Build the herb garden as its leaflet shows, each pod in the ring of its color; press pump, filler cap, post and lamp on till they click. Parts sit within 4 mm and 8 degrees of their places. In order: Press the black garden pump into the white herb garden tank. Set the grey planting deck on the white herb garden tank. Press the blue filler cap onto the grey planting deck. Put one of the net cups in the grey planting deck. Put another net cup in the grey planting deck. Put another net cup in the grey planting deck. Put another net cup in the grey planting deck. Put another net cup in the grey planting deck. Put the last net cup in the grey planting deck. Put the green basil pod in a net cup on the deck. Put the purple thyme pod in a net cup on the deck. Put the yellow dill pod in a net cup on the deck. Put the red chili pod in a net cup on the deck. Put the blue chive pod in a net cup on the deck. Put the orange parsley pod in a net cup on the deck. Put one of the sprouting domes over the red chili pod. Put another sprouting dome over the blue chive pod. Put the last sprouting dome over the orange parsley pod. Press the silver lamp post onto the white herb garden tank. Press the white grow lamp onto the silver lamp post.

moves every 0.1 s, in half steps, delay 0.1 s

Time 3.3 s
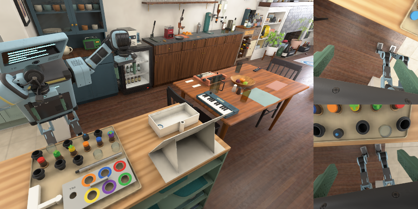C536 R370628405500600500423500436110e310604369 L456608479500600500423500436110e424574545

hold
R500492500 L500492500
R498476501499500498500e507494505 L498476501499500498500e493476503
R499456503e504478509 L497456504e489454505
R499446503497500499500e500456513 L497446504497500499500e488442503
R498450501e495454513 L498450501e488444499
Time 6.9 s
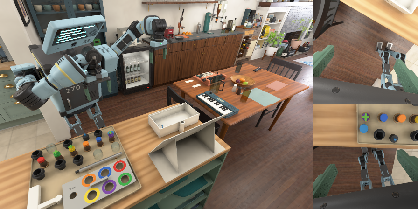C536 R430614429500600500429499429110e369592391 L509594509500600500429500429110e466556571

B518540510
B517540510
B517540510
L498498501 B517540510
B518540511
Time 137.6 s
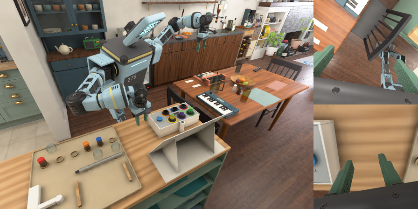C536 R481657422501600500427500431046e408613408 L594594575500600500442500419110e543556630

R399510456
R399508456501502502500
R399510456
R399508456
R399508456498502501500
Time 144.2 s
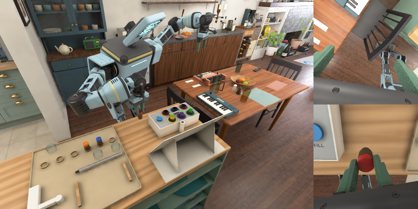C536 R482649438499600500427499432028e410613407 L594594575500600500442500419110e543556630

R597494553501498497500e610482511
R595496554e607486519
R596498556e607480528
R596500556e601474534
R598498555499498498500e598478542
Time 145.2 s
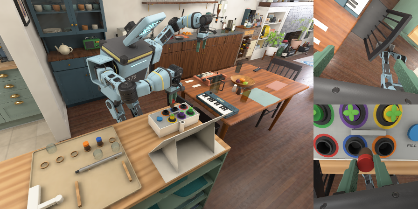C536 R534649468499600500428499431028e467606426 L594594575500600500442500419110e543556630

R591500550501498497500
R579500544
R555500531
R527500514
hold
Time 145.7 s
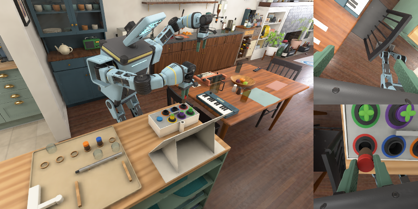C536 R554648480500600500429500430028e485605445 L594594576500600500442500419110e543556630

hold
hold
hold
R500522500
R497546499
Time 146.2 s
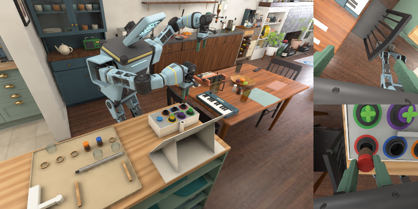C536 R554649480501600500429500430028e485605446 L594594576500600500442500419110e543556630

R497556499e497524495
R499552498
R500546500
R500538500
R500522500
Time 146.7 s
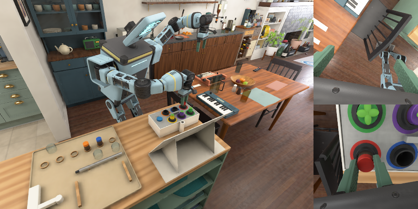C536 R554663480500600500429500430028e485611445 L594594576500600500442500419110e543556630

hold
hold
R500502500500500500518
hold
hold
hold
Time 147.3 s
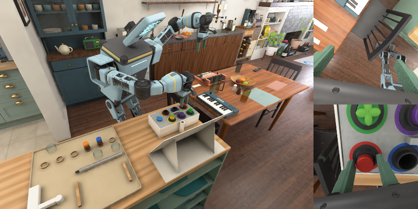C536 R554664480500600500429500430045e485613445 L594594576500600500442500419110e543556630

R500496500
R500480500
R494464496
R464466480
R432478460
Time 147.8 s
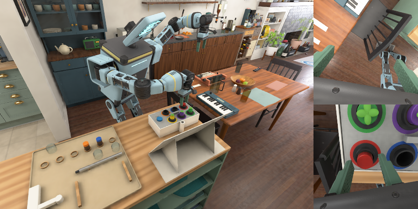C536 R554661479500600500429500430046e484611444 L594594576500600500442500419110e543556630

R412492447500502500500e433498421
R404500444e422500422
R403504447501502502500e416504427
R402506445
R402506445501502502500
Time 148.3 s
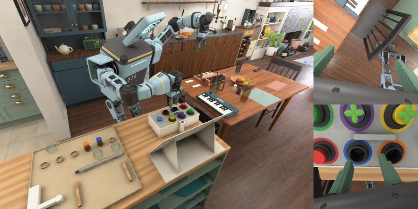C536 R531658466501600500428501431046e466611425 L594594575500600500442500419110e543556630

R402504445
R402506445499502503500
R402506445499502503500
R402506445501502502500e389496467
R404506444e386492475
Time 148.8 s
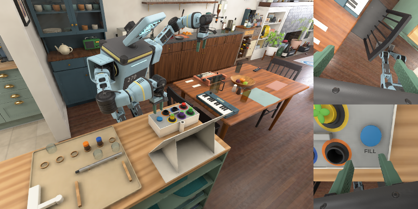C536 R505659451500600500427500432046e439613411 L594594575500600500442500419110e543556630

R404506444500502500500
R403508447
R403510447499502503500
R404510444
R404512444500502500500
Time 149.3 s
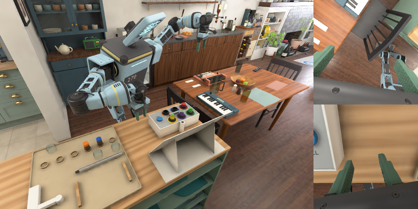C536 R478661436500600500426500433046e406612408 L594594575500600500442500419110e543556630

R404512444
R405512446501502502500
R405512446
R403512447498502501500
R403512447498504501500
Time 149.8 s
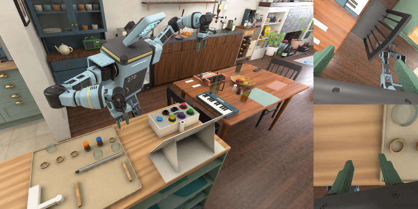C536 R452665421500600500425500434046e375608417 L594594576500600500442500419110e543556630

R405512446e420482559
R407512445e430486558
R416512450500502500500
R427510460
R458506478
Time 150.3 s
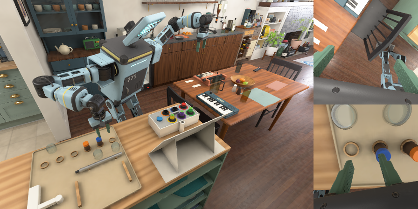C536 R427668407500600500423500436046e355603433 L593594576500600500442500419110e543555631

R488500493
hold
hold
R500526500
R500548500
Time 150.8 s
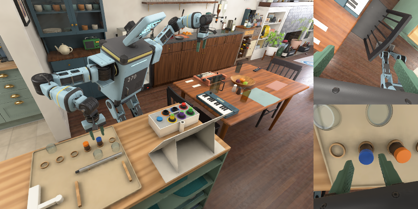C536 R422669404500600500423500436046e352602436 L594594576500600500442500419110e543555630

R500536500
R502512499
hold
R498500501
R498500501500500500460
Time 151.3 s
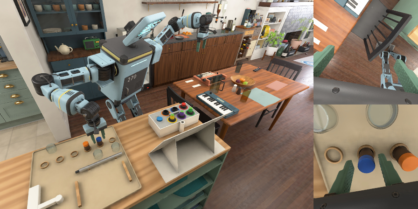C536 R422675404500600500423500436046e353602435 L594594575500600500442500419110e543555630

R500500500500500500460
R500500500500500500464
hold
R500494500
R503468501
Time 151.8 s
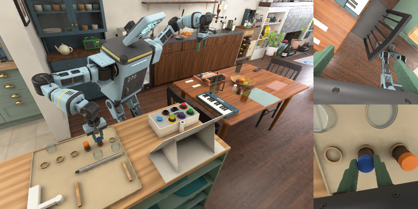C536 R422675404500600500423500436028e353602435 L594594576500600500442500419110e543555630

R512440506
R536436520500498500500e512510488
R564444536
R583462547500498500500
R591474550500498500500
